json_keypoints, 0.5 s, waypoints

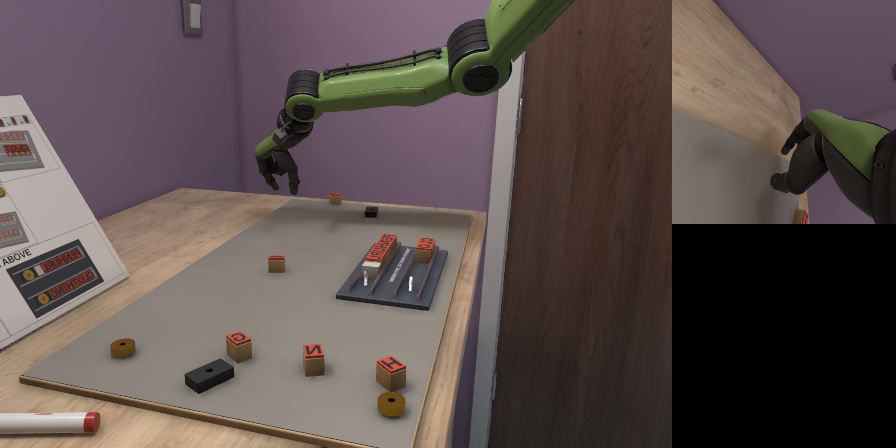R 462 -631 72, -25 -27 -93, 67 -74 4, 19, tips 15 23 124, 15 71 126, 6 43 74, -10 40 66. Base. Camera 542 447 320, -16 -94 -29, -99 17 0
{"arm": {"points": [491.6, -598.8, 183.5, 448.6, -617.0, 71.3, 474.9, -645.8, 72.6], "thumb": [14.8, 23.0, 124.4], "index": [15.4, 71.0, 125.5], "middle": [6.1, 43.3, 73.6], "ring": [-9.8, 40.0, 65.9]}, "base": [0.0, 0.0, 0.000]}

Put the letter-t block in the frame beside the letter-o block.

{"arm": {"points": [488.9, -598.6, 186.0, 446.3, -616.9, 73.6, 472.6, -645.5, 75.0], "thumb": [14.7, 23.2, 124.4], "index": [15.3, 70.6, 125.5], "middle": [5.8, 43.7, 73.6], "ring": [-9.8, 40.0, 66.0]}, "base": [7.3, 0.0, -0.098]}
